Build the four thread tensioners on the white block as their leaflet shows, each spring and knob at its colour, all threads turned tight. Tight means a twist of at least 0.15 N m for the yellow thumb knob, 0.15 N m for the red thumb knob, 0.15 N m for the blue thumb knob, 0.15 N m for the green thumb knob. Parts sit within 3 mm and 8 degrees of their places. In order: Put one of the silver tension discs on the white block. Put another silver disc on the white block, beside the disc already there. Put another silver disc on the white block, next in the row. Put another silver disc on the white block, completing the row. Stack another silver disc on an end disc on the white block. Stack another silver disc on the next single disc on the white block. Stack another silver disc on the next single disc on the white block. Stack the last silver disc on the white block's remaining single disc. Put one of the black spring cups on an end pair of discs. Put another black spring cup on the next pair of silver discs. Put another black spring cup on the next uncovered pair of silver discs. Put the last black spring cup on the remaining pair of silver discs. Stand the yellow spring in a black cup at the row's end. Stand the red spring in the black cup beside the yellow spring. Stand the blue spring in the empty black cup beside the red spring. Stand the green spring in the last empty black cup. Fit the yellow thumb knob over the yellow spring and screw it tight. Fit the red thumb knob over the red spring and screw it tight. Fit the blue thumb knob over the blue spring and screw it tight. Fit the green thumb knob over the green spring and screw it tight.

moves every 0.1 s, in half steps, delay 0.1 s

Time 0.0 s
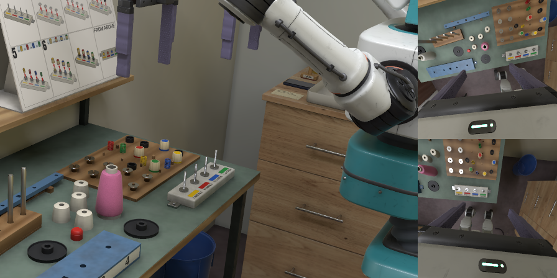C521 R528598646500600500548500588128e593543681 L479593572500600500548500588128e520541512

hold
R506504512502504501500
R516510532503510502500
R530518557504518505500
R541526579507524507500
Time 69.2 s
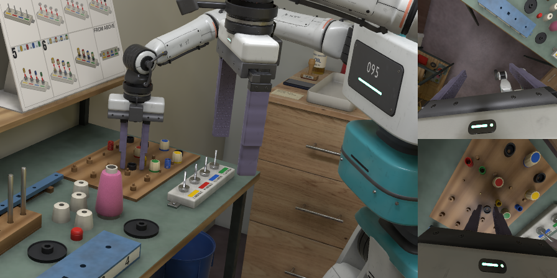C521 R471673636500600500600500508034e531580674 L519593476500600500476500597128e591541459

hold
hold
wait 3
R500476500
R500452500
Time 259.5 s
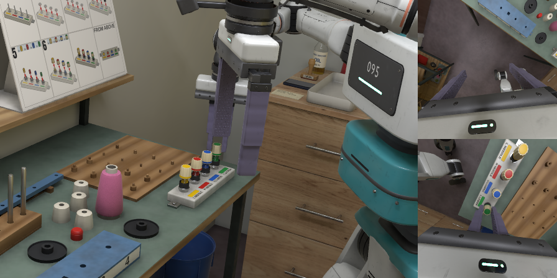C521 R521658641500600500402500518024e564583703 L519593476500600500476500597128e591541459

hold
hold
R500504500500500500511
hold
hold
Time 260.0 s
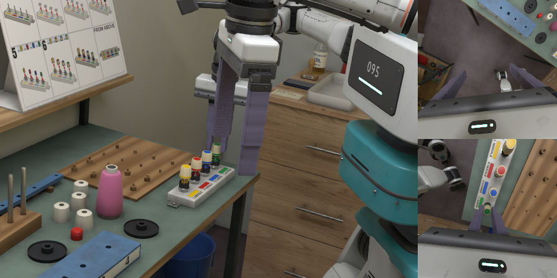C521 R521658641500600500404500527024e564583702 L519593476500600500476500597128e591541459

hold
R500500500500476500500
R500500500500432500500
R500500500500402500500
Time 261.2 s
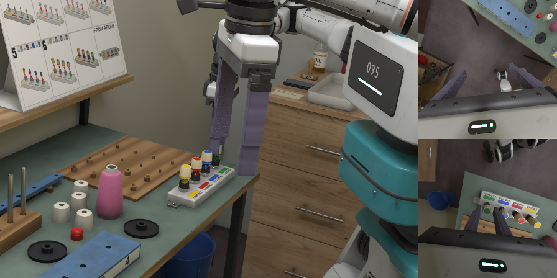C521 R521658641500600500492500400035e564583702 L519593476500600500476500597128e591540460

R500500500500392500500
R500500500500392500500e502494501 Le500502500
R500500500500390500500
R500498500500390500500
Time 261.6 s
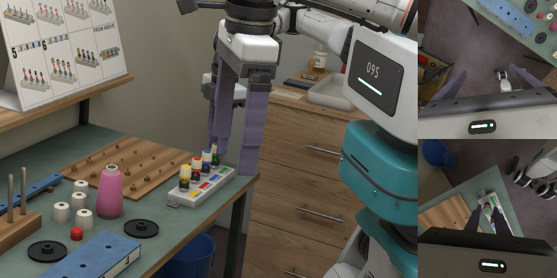C521 R521658641500600500568500426035e564582702 L519593476500600500476500597128e591541460

R502500501500392500500
R500500500500392500500
R500500500500392500500
R500500500500392500500
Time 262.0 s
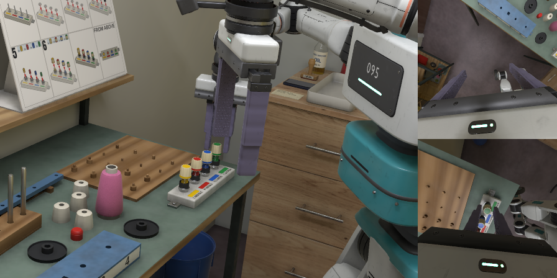C521 R521658641500600500600500500035e564583703 L519593476500600500476500597128e591541460

R500500500500390500500
R500500500500390500500e500496497
R499500502500392500500
R499500502500392500500
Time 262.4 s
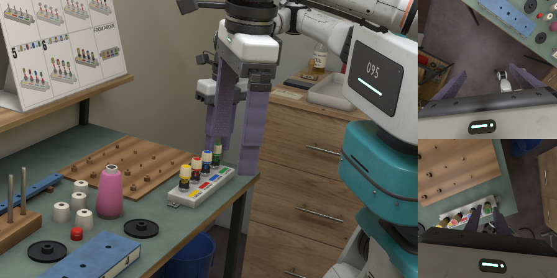C521 R521658641500600500568500573035e564582703 L519593476500600500476500597128e591540460

R502500501501390498500
R500500500501390498500
R500500500500392500500
R500500500500392500500
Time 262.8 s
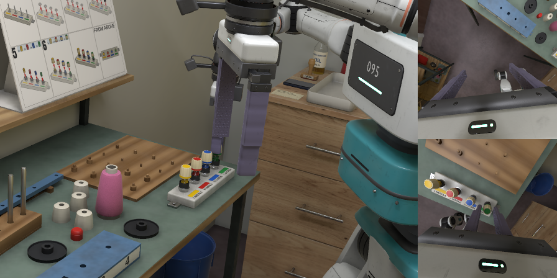C521 R521658642500600500503500600035e564583703 L519593476500600500476500597128e591540459

R500500500500392500500
R500500500500416500500e500494500 Le502500501
R500500500500458500500
hold
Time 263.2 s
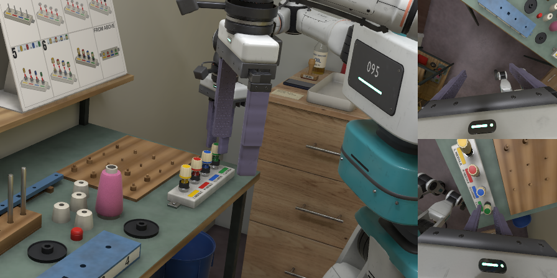C521 R521658642500600500432500573035e564582703 L519593476500600500476500597128e591540460

hold
R500500500500502500465
hold
hold
hold
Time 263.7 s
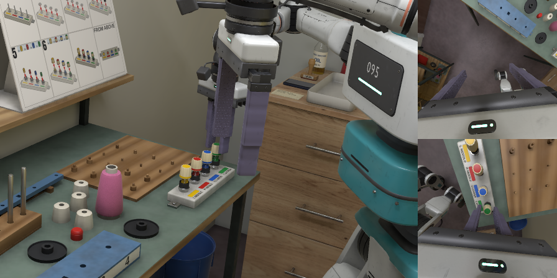C521 R521658641500600500431500572035e564582702 L519593476500600500476500597128e591540460

hold
hold
R500500500500524500500
R500500500500568500500
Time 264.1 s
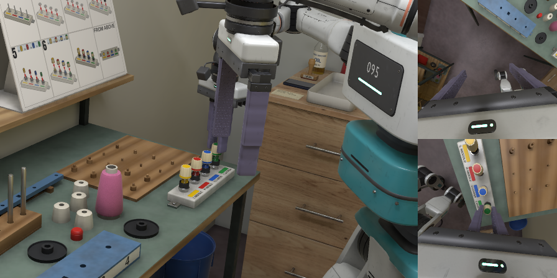C521 R521658642500600500432500574024e564582703 L519593476500600500476500597128e591540460

R500500500500598500500
R500500500500608500500
R500500500500610500500
R500500500500608500500
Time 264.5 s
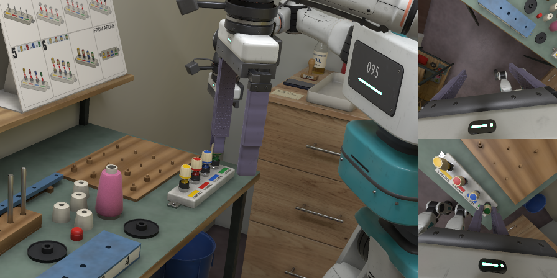C521 R521658642500600500498500600024e564583703 L519593476500600500476500597128e591540460

R500500500500608500500
R500500500500610500500
R500500500500610500500e498494499 Le499500502
R500500500500608500500
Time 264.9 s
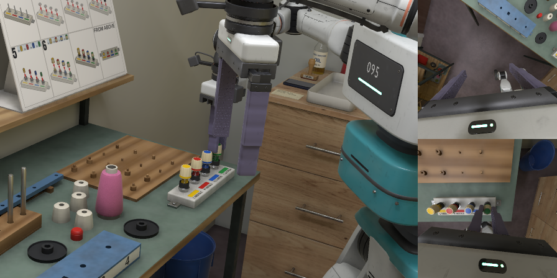C521 R521658642500600500572500569024e564582703 L519593476500600500476500597128e591540460

R500500500500608500500
R500500500500610500500
R500500500500610500500
R500500500500608500500
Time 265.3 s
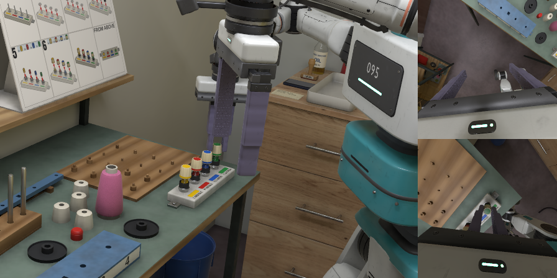C521 R521658642500600500600500494024e564583703 L519593476500600500476500597128e591540460

R500500500500608500500
R500500500500610500500
R500500500500610500500
R500500500500608500500e498494499
